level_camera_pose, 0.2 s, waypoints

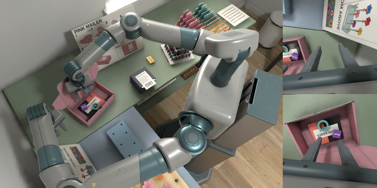R -282 1067 552, -1 100 1, -88 0 -48, 52. L -369 1023 323, 0 100 0, -60 0 -80, 55. Base. Camera 1185, 3 88 47, 100 -3 0
R429767388499600501412500452052 L408756331500600500440500420055 B500500500

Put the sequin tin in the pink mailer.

R442765400500600500412500452056
